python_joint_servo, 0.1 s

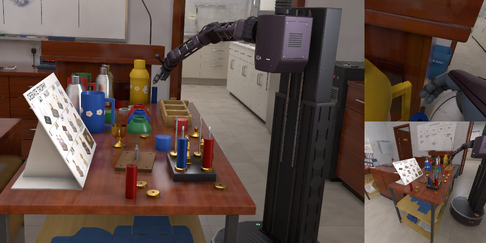R joints 102 92 -147 55 54 -29 134, 254 -784 881, 46 -24 -85, -47 -88 0, 43, tips 13 11 105, 20 67 106, 5 67 106, -8 34 55, -18 32 50. Torso joints 683. Base. Camera 1199 1441 1245, -44 -87 -23, -90 44 5
arm.servo_j([1.778, 1.613, -2.566, 0.965, 0.945, -0.504, 2.344])
arm.gripper.move(0.043)
arm.move_thumb(0.013, 0.011, 0.105)
arm.move_index(0.020, 0.067, 0.106)
arm.move_middle(0.005, 0.067, 0.106)
arm.move_ring(-0.008, 0.034, 0.055)
arm.move_little(-0.018, 0.032, 0.050)
torso.move(0.683)
base.move(0.000, 0.000, 0.000)

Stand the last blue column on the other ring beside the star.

arm.servo_j([1.694, 1.573, -2.580, 0.938, 0.976, -0.452, 2.404])
arm.move_thumb(0.012, 0.012, 0.105)
arm.move_little(-0.017, 0.032, 0.050)
